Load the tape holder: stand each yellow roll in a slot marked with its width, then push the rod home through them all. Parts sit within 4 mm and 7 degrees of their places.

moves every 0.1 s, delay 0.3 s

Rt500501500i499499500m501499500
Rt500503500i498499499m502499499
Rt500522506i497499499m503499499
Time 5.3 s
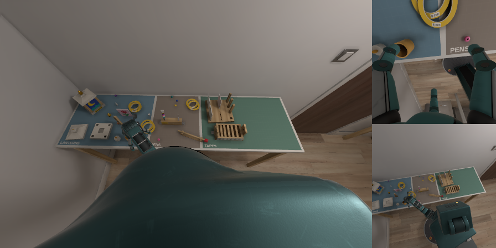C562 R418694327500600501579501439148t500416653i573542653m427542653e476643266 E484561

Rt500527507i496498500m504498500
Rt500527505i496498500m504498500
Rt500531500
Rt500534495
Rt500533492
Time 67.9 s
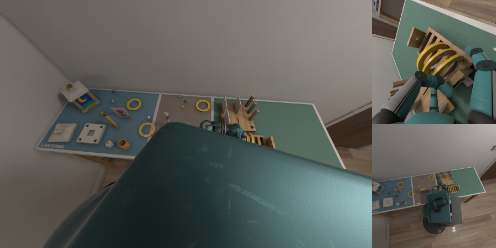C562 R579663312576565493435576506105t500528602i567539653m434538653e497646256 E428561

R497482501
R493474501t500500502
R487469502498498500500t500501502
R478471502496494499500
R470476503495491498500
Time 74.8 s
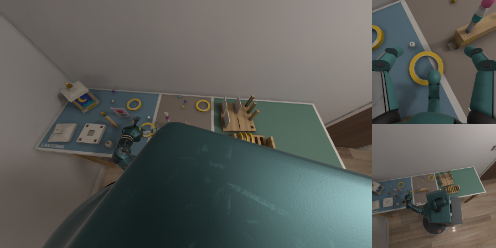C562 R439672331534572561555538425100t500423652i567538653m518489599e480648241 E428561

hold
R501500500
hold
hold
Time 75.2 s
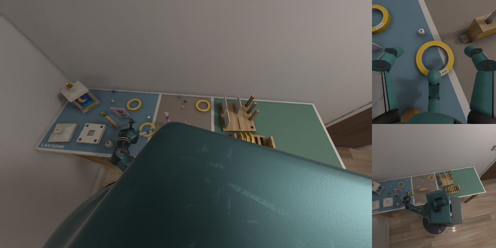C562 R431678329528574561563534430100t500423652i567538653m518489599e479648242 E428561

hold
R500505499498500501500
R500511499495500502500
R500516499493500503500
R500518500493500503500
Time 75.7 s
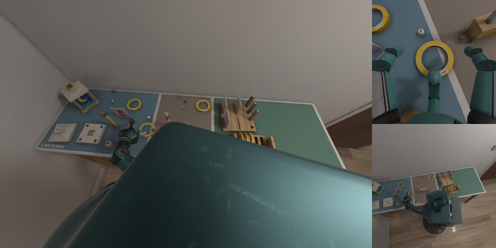C562 R432678329528575561563534430100t500423652i567538653m518489599e479648242 E428561

R500518500495500503500
R501515499496500502500
R501508499
R500502500
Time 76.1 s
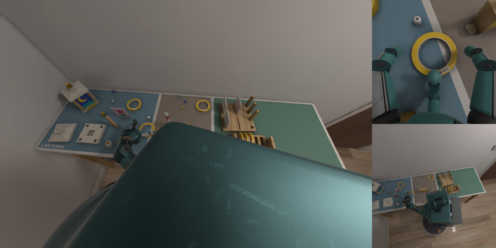C562 R431685329525581553562529427100t500423652i567538653m518489599e479648242 E428561

hold
hold
Rt500509502i490494502
Rt500516503i485491503
Ri486492502
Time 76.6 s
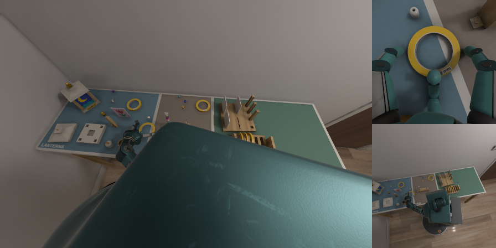C562 R432689328523583551561528426100t500423652i567538653m518489599e479648243 E428561

Rt500511501i487493501
Rt500511501i484491501
Rt500511501
hold
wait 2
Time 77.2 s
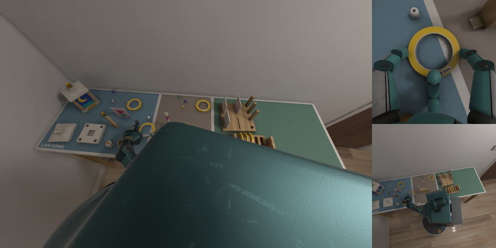C562 R432688328523583551561528426086t500434655i557533655m518489599e479648243 E428561

R500488501503501499500
R501475504507502498500
R502470512507504500500
R504471519505507503500
R507471527502511507500
R511473532498513510500
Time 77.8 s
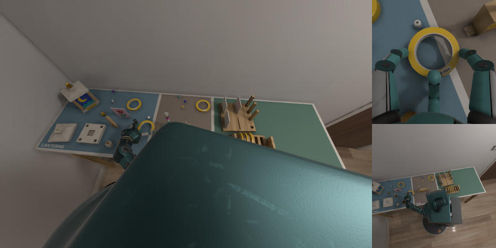C562 R432681330526579556560532427086t500433655i557533655m518489599e478648243 E428561

R514472535497513511500
R517471534497513511500
R521470532496514512500
R524469532495513512500
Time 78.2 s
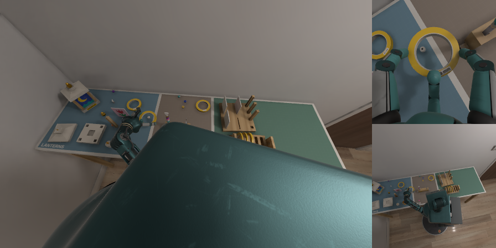C562 R436669342525582552543538418086t500433655i557533655m518489599e473646250 E428561

R528468530495513512500
R531467528494513512500
R533467525493512512500
R536468523492511512500
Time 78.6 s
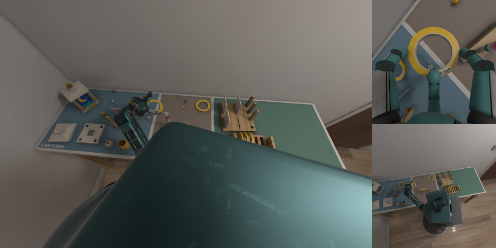C562 R445656357519589541518538409086t500433655i557533655m518489599e469641264 E428561

R539470520490509512500
R542470518489508512500
R544471515489508512500
R545473511489507512500
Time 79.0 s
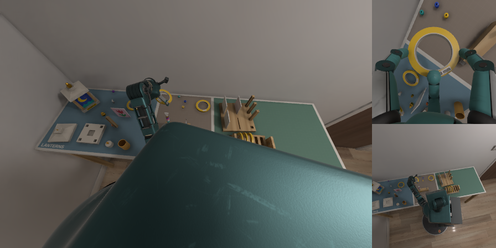C562 R458644366509595529497530405086t500433655i557533655m518489599e470633282 E428561

R545475508489505512500
R544476505489504511500
R537480502491503510500
R528485501494503508500
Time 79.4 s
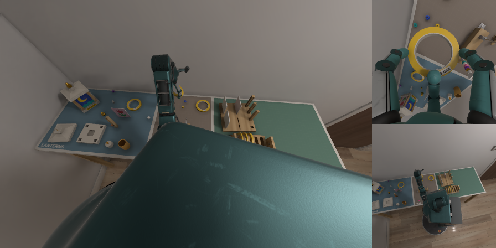C562 R479630373491599510481508402086t500433655i557533655m518489599e482620299 E428561

R515491500497502504500
hold
hold
R499500500
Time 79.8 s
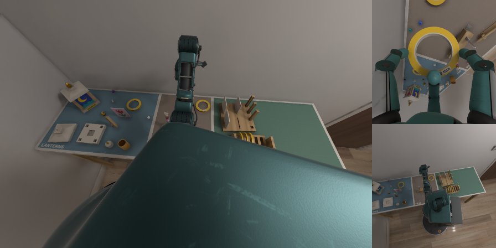C562 R493622373478597499476493403086t500433655i557533655m518489599e495608307 E428561

hold
B494500500
B485500500
B474500500
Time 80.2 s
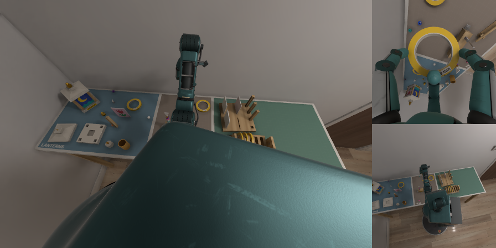C562 R493622373478597498476493403086t500433655i557533655m518489599e496608308 E428561

R504499498500500501500 B464500500
B455500500
B447500500
B441500501
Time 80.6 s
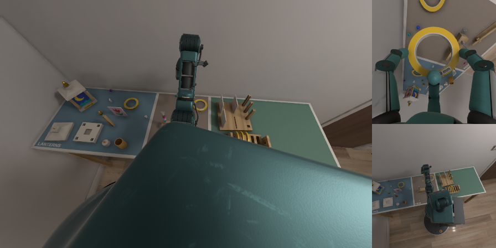C562 R494622373478598498476493403086t500433655i557533655m518489599e496608308 E428561

B437500501
B435500501
B434500500
B435500500
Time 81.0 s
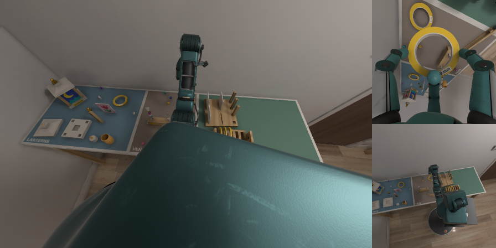C562 R494622373477597498476493403086t500433655i557533655m518489599e493608308 E428561

B439500500
B444500500
B450500500
B458500500
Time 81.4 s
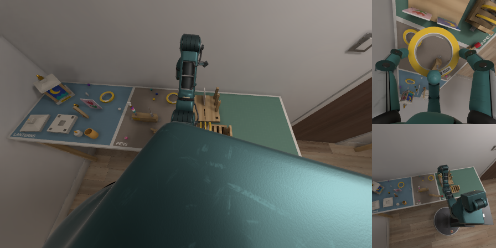C562 R493622373477597498476493403086t500433655i557533655m518489599e493608309 E428561

B467500500
B478500500
B489500500
hold
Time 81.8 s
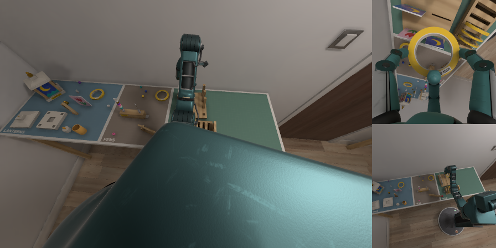C562 R493622373477597498476493403086t500433655i557533655m518489599e494608308 E428561

hold
hold
hold
hold
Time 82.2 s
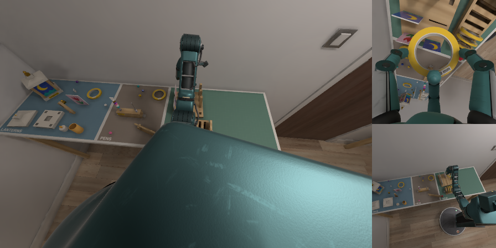C562 R493622373477597498476493403086t500433655i557533655m518489599e496608308 E428561

hold
hold
hold
hold
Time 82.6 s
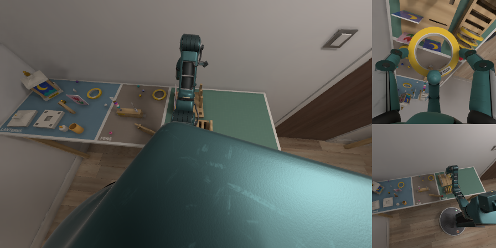C562 R493622373477597498476493403086t500433655i557533655m518489599e496608308 E428561

hold
R502504494500502503500
R505509488499503507500
R511515479498505511500
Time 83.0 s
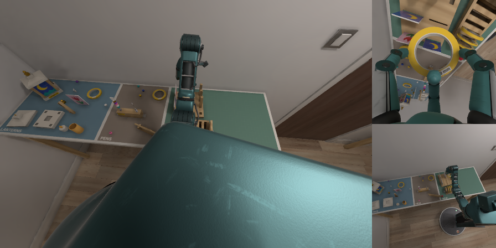C562 R493622373477597498476493403086t500433655i557533655m518489599e497608308 E428561

R516519472497507514500
R521521468496508516500
R524521466496507517500
R523521467497507517500
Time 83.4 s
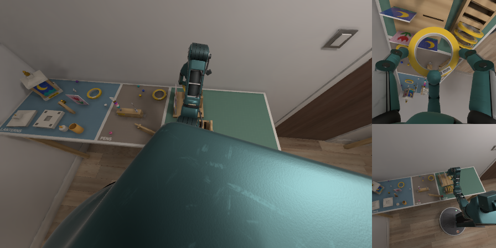C562 R496626368468595498473489404086t500433655i557533655m518489599e501613303 E428561

R521522468497507517500
R518522469497506516500
R515521471498506516500
R511521474498507517500
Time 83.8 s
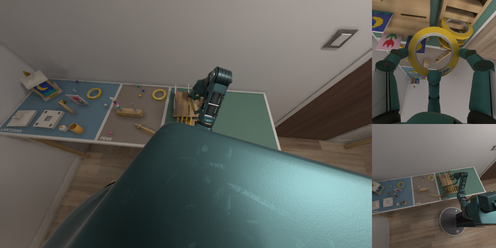C562 R505636352442582499466475410086t500433655i557533655m518489599e511624291 E428561

R508521477498507516500
R504516484499505512500
R501510490500504508500
R500505495500502504500
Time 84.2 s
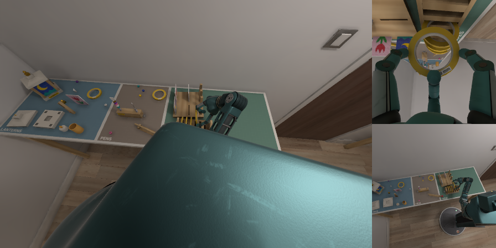C562 R511645340424564503465463414086t500433655i557533655m518489599e516632277 E428561

hold
hold
hold
R500500500
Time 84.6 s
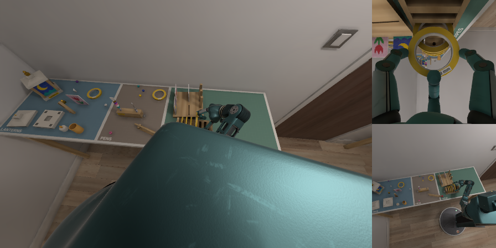C562 R512649336417556507465459416086t500433655i557533655m518489599e516636270 E428561

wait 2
R500508500
R500516500500500499500
R499518499
R499516499
R499515500
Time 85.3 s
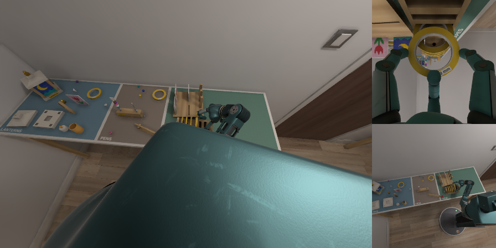C562 R512649337418556507465459416086t500433655i557533655m518489599e515636270 E428561

R500514500
R500514500
R500514500
R500508499
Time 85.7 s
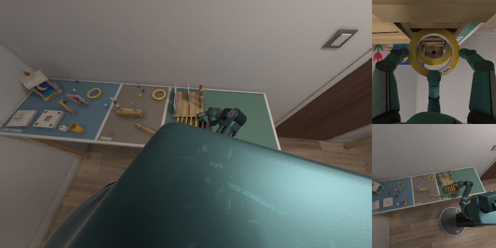C562 R511657336418557507465459416086t500433655i557533655m518489599e514638268 E428561

R500502499
R500500500
hold
Rt500494498i507504500
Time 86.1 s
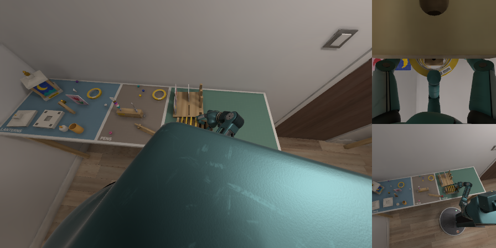C562 R511663336418557507465459416086t500433655i557533655m518489599e513638267 E428561

Rt500488495
Ri508505499
Rt500493496i508505498
Rt500502500i504502498
Rt500504502
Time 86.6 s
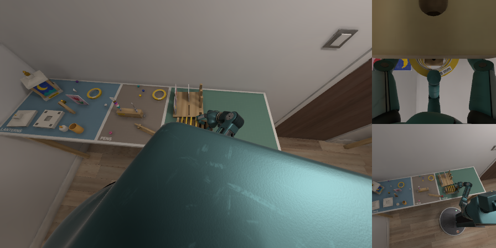C562 R511663336418557507464459416092t500428653i561535655m518489599e513638267 E428561

Ri499499499
Rt500500502
Rt500498501
hold
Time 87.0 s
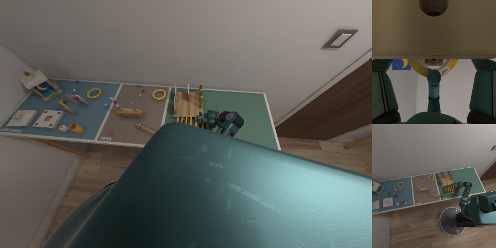C562 R511663336418557507464459416099t500425651i567539653m518489599e513638267 E428561

hold
R501492500
R502483500
R503474501500499499500
R502469502500499498500
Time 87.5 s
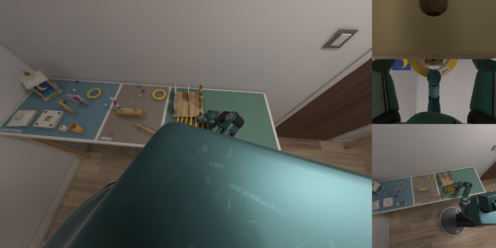C562 R511663336418557507464459416099t500423652i566538653m518489599e513638267 E428561

R497468508500498495500
R489471514501497491500
R481475520501497487500
R474478525501497485500
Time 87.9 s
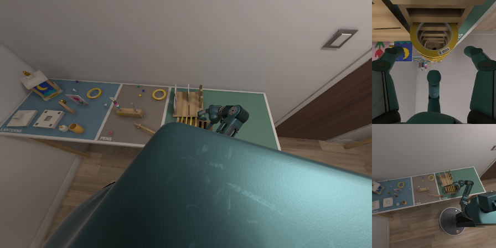C562 R512652337419558506464460416099t500423653i566538653m518489599e515636270 E428561

R471479528502497484500
R471480529503497483500
R471480526503498484500
R472482523503498485500
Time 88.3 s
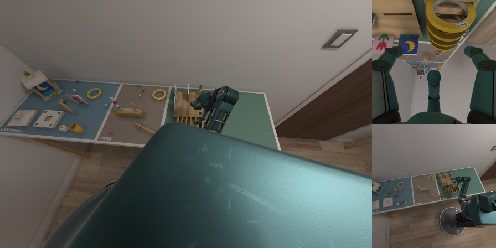C562 R504640347433574504461469413099t500423653i566538653m518489599e512632280 E428561

R478486518502499488500
R484490512502499491500
R491495506501499495500
hold
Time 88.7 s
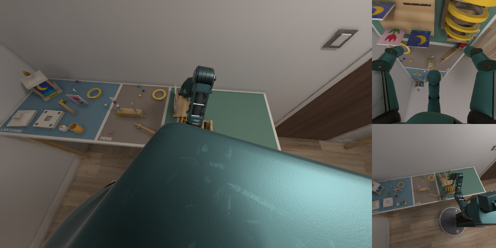C562 R493633357450587505458482411099t500423653i566538653m518489599e502626291 E428561

hold
hold
hold
B504500500
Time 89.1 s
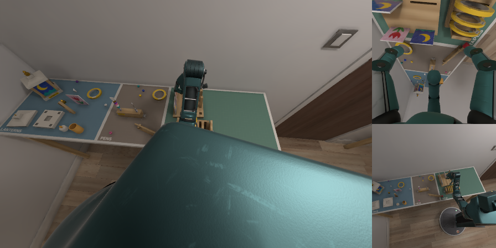C562 R489631360458591506458487410099t500423653i566538653m518489599e498623295 E428561

B510500500
R499500500 B517500500
B524500500
B530500500
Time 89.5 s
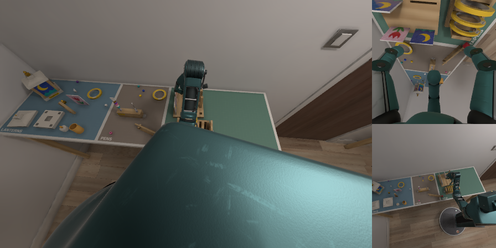C562 R488631360458590506458486410099t500423653i566538653m518489599e498623295 E428561

B537500500
B542500500
B548500499
B553500499
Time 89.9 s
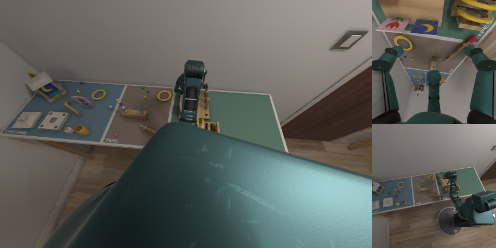C562 R489631360458590506458486410099t500423653i566538653m518489599e500623294 E428561

B558500500
B561500500
B564500500
B567500499
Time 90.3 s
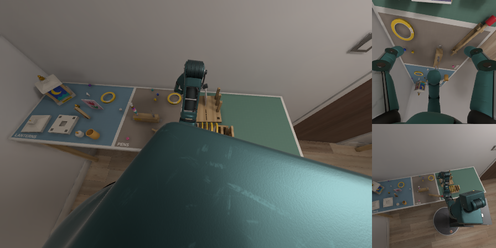C562 R489631360458590506458486410099t500423653i566538653m518489599e497623295 E428561

B570500499
B571500500
B571500500
B571500500
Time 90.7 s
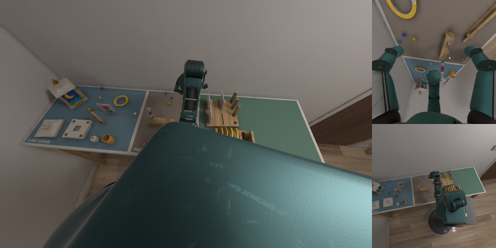C562 R489631360458590506458486410099t500423653i566538653m518489599e501623294 E428561

B570500499
B568500499
B566500500
B564500500
